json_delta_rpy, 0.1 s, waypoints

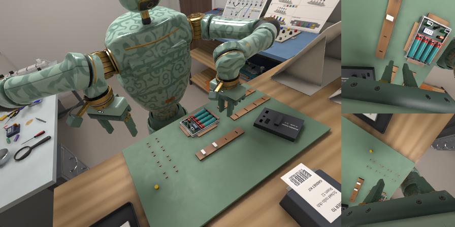R 427 -277 181, -1 0 -100, -71 -70 1, 78. L 496 79 89, 0 -1 -100, -99 -13 0, 26. Base. Camera 822 -239 533, -69 23 -68, 48 86 -20

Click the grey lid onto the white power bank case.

{"right": {"position": {"x": -0.2, "y": 0.7, "z": -0.7}, "rotation": {"roll": 0.0, "pitch": 0.1, "yaw": 0.0}}, "left": {"position": {"x": 76.5, "y": 87.1, "z": -0.1}, "rotation": {"roll": 0.3, "pitch": -0.4, "yaw": 7.4}, "grip": 0.26}, "base": {"forward": 0.3, "left": -0.1, "turn_left": 0.0}}
